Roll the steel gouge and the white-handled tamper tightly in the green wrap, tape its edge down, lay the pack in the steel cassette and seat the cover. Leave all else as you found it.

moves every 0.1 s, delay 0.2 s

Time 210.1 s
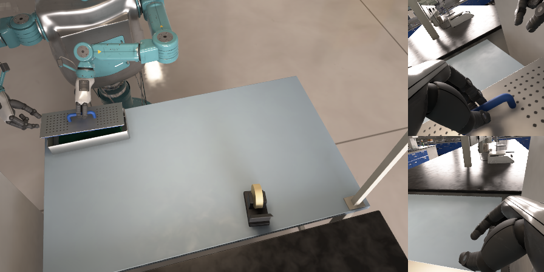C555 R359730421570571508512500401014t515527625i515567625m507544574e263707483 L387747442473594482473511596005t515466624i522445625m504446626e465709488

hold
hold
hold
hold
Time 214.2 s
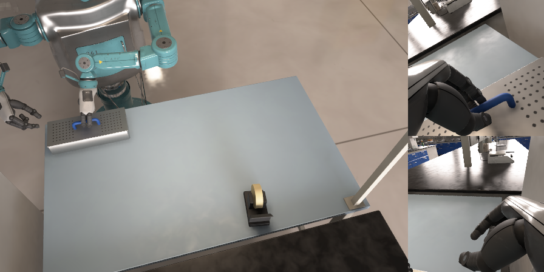C555 R359730421570571508512500401014t515527625i515567625m507544574e263708483 L388758441475596488470504595015t515471624i522440626m504440626e464714488

hold
hold
hold
L500499500
L500497500m500500499
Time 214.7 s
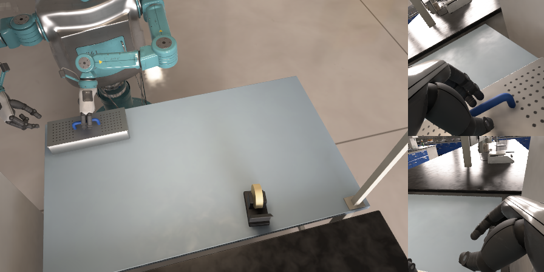C555 R359730421570571508512500401014t515527625i515567625m507544574e263708483 L388758441475596488470504595030t515476624i522430626m504431626e464714488

L500491500
L500483500
L500475500
L500470500e499478500
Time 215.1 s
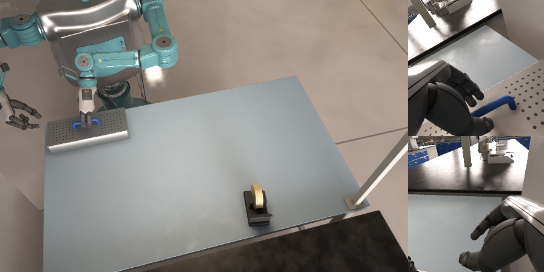C555 R359730421570571508512500401014t515527625i515567625m507544574e263708483 L388755441475596488470504595030t515476624i522430626m504431625e464713488

L500464500e499465501
L500457500e499459503
L500459500e499460505
L500469500e499470505
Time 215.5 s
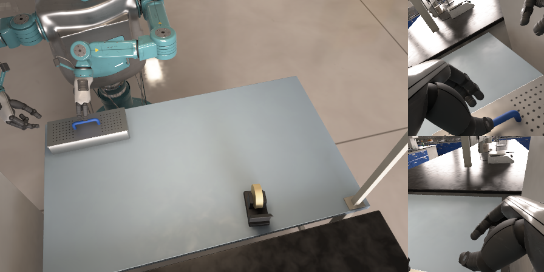C555 R359730421570570508512500401014t515527625i515567625m507544574e263708483 L388740441475596488470504595030t515476624i522430626m504431625e464700488

L500482500
L500492500
hold
hold
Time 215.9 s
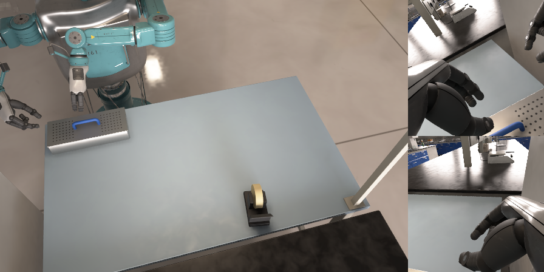C555 R359730421570571508512500401014t515527625i515567625m507544574e263707483 L388731441475596488470504595030t515476624i522430626m504431625e464692490

hold
hold
hold
hold
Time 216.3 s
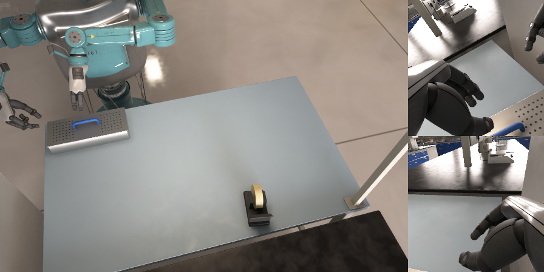C555 R359730421570571508512500401014t515527625i515567625m507544574e263707483 L388731441475596488470504595030t515476624i522430626m504431625e464692490

hold
hold
hold
hold
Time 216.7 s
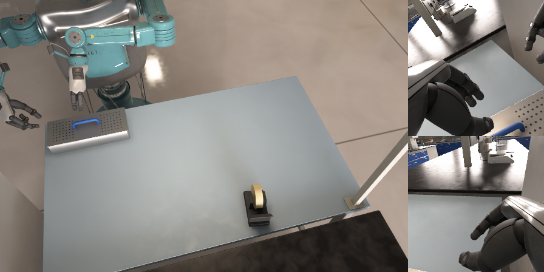C555 R359730421570571508512500401014t515527625i515567625m507544574e263707483 L388731441475596488470504595030t515476624i522430626m504431625e464692490

done
